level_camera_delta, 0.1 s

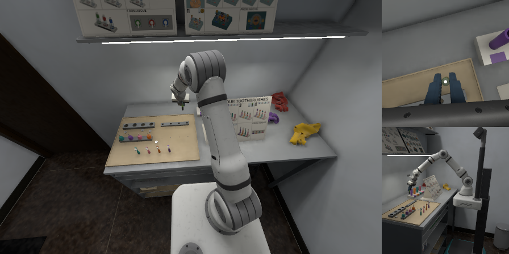R -61 604 707, 4 90 43, 100 0 -10, 13. Base. Camera 759, 0 77 63, 100 0 0

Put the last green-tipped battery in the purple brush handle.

R546489521500505499487
